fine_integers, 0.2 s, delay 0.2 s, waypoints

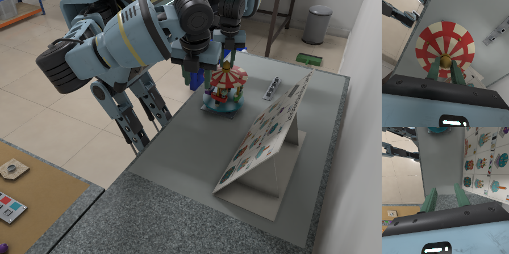R 454 -344 1129, -6 25 -97, 98 18 -2, 42. L 404 2 997, 0 0 -100, 90 44 0, 26. Base. Camera 741 -928 1549, -35 66 -66, 88 47 0
45415,-34418,112930,-18680,-22461,-2287,4203,40380,167,99675,16677,26596,25,2606,0,0,0

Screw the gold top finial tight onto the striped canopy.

45408,-34423,112934,-18683,-22459,-2284,4203,40378,153,99771,19218,24824,24,3606,-2,-4,1
